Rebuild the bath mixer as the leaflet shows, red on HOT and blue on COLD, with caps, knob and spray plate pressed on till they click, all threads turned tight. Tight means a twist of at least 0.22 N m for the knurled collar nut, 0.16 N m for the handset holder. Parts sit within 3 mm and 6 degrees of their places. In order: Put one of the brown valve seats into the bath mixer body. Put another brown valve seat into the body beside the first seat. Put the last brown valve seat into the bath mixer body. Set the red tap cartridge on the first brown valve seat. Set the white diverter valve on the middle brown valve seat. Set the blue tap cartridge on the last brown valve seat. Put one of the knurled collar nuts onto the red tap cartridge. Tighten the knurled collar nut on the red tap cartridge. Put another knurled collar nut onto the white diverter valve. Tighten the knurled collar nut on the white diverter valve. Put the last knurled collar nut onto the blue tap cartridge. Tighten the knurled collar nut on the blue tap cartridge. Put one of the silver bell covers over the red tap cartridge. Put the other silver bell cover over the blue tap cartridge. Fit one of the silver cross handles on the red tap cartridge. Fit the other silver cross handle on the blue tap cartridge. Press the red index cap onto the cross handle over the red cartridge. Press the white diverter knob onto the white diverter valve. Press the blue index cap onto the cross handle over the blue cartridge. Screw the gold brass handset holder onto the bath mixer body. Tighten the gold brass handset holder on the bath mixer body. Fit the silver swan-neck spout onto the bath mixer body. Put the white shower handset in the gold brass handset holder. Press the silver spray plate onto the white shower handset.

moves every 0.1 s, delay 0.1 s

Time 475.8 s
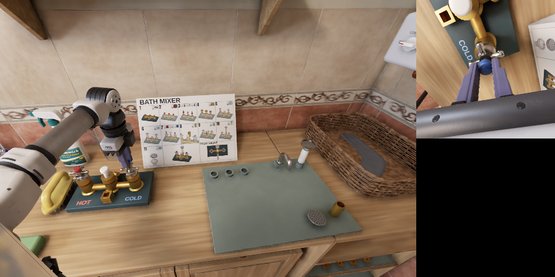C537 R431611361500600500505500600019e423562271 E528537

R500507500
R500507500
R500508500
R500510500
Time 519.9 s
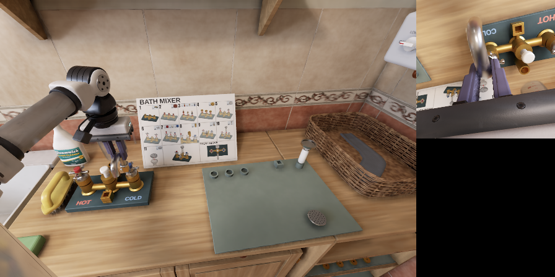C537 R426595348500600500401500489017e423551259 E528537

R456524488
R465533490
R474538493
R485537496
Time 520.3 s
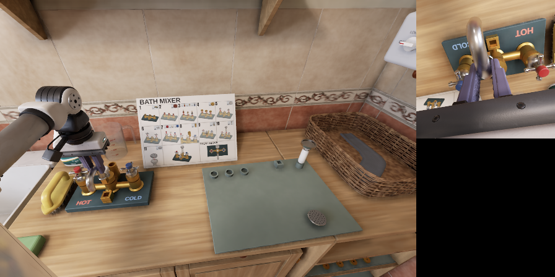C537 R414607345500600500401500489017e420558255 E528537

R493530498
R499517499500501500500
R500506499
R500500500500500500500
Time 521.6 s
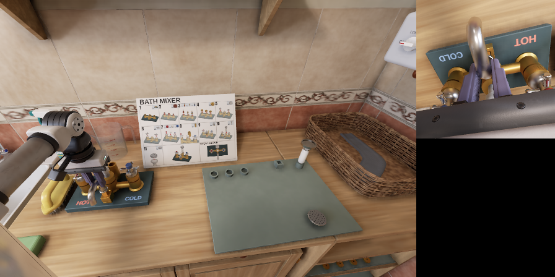C537 R412618344500600500401500489017e419564254 E528537

R500506500
R500506499
R500506499
R500506500
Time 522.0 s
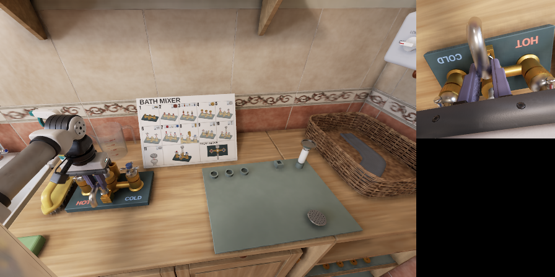C537 R412621344500600500401500489017e419565253 E528537

R500506500
R500505500
R500504500
hold
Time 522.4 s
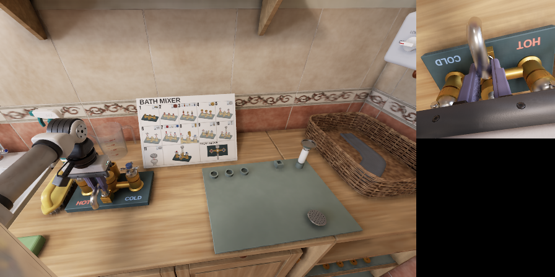C537 R412623344500600500401500489017e419566254 E528537

hold
hold
R500500499500500500510
hold
hold
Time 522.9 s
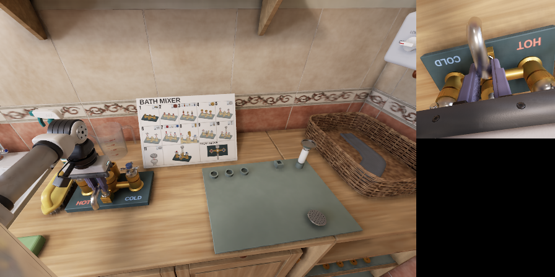C537 R412623344500600500401500489023e419566253 E528537

R500499500
hold
hold
hold
R502489500
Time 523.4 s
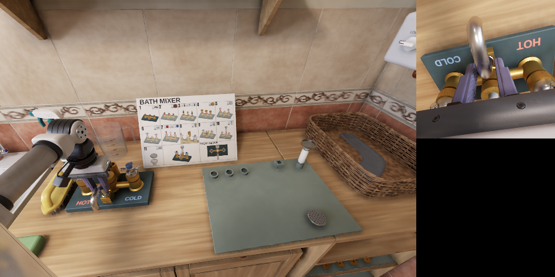C537 R412623344500600500401500489027e419566254 E528537

R506476502
R519465505
R533464508500500500540
R546470512500500500540
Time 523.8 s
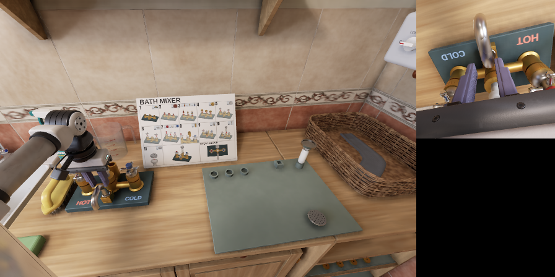C537 R419611346500600500401500489027e420560255 E528537

R553479514500500500540
R556487515499500500538
R557492515
R558495515500500499500
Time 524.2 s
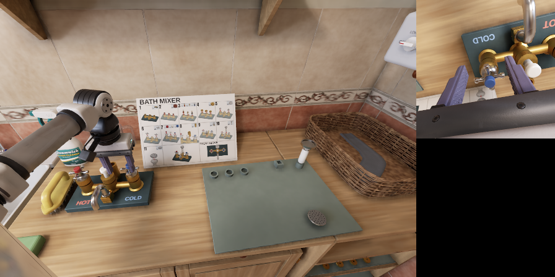C537 R440605351499600500401499489067e423554263 E528537

R559498515
R558499514
R558500514
R558500515
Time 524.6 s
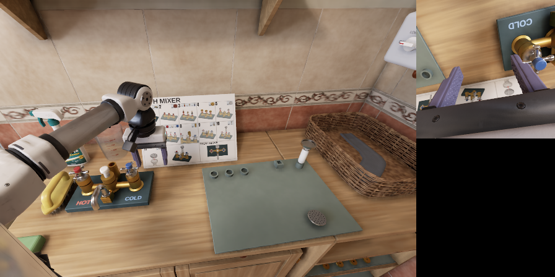C537 R461604356500600500401500489072e427552274 E528537

R559501515
R559501515
R558501514
R558500515
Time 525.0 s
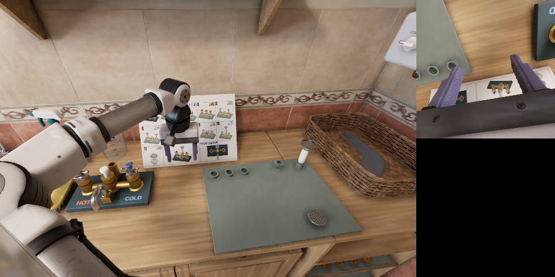C537 R484605362500600500401500489072e435550289 E528537

R558500515
R559500515
R558500515
R558500514
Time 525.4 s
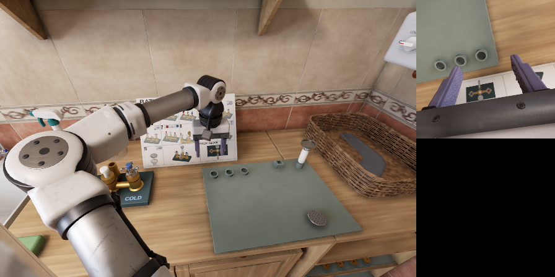C537 R507605368500600500401500489072e447548304 E528537

R558501514
R559501514
R558500515
R558500515
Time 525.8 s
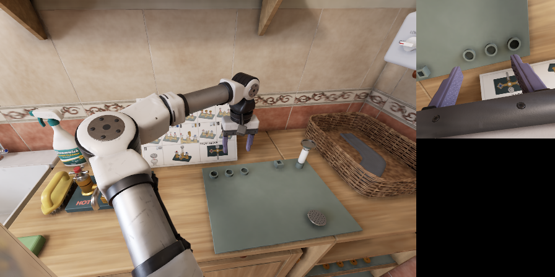C537 R530605374500600499401500489072e464548317 E528537

R558500515
R558501514
R558501514
R558501514
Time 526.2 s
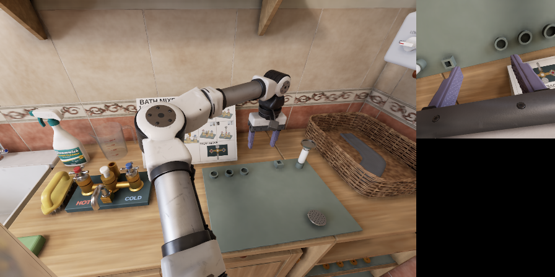C537 R554605380500600499401500489072e484550326 E528537

R558500515
R558500515
R558500515
R558501515
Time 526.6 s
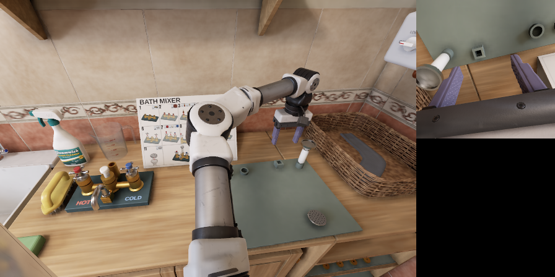C537 R577605385500600499401500489072e509553331 E528537

R555502514
R544505511
R531507508
R515505506
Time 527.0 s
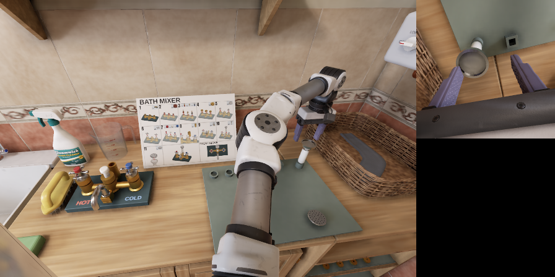C537 R597606390500600499401500489072e534559328 E528537

hold
hold
hold
R500500500
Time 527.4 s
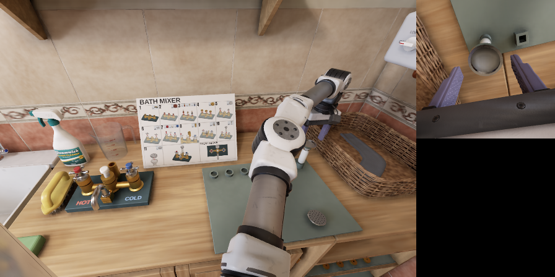C537 R599607391500600500401500489072e536559327 E528537

R500505500
R500514500
R500520501
R501519500
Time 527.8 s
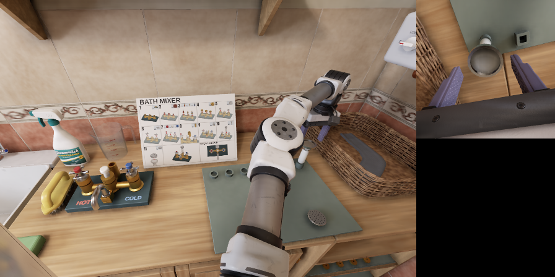C537 R599610391500600500401500489072e535561328 E528537

R500513500
R500506500
hold
hold
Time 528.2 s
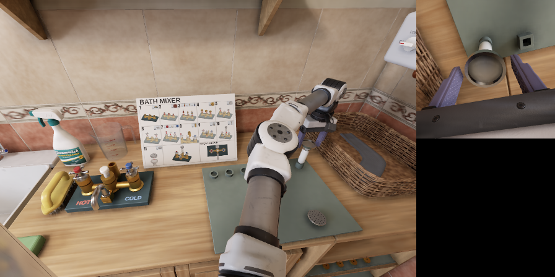C537 R600615391500600500401500489072e534563329 E528537

R500500500500500500460
R500500500500500500460
R500500500500500500460
hold
R500500500500500500460
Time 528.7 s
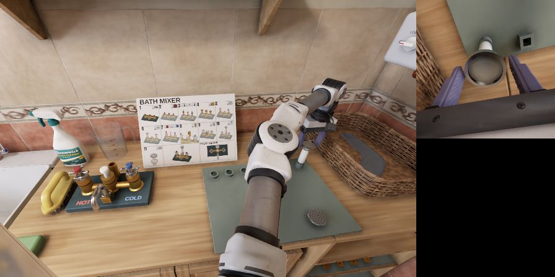C537 R600615391500600500401500489055e534563329 E528537

R500500500500500500490
R500500500500500500490
R500500500500500500490
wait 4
R500489500
R498478500
R489465498
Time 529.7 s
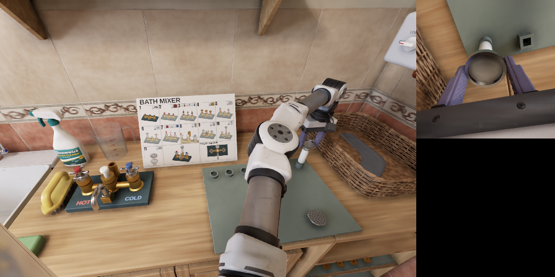C537 R599613391500600500401500489055e535561328 E528537

R477461497
R459465497
R450476495
R443487495
